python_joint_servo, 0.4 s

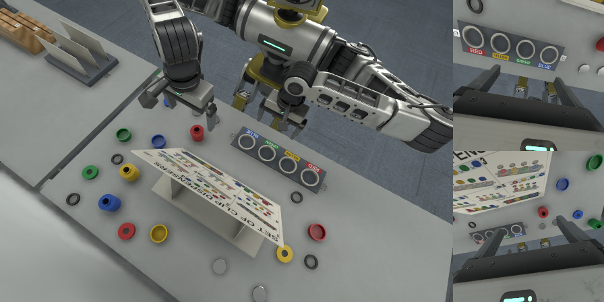R joints 126 14 -104 70 -56 98 -126, 472 -58 299, 0 0 -100, 0 -100 0, 110. L joints 113 45 -91 131 -68 91 -94, 298 133 177, 0 0 -100, 0 -100 0, 110. Torso joints 335. Base. Camera 685 161 744, -36 -19 -91, -53 85 4
right.servo_j([2.191, 0.249, -1.810, 1.217, -0.984, 1.717, -2.203])
right.gripper.move(0.110)
left.servo_j([1.965, 0.783, -1.595, 2.280, -1.194, 1.584, -1.644])
left.gripper.move(0.110)
torso.move(0.335)
base.move(0.000, 0.000, 0.000)

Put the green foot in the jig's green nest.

right.servo_j([2.193, 0.250, -1.808, 1.220, -0.983, 1.717, -2.201])
left.servo_j([1.965, 0.781, -1.594, 2.280, -1.193, 1.584, -1.642])
base.move(0.026, 0.003, 0.201)
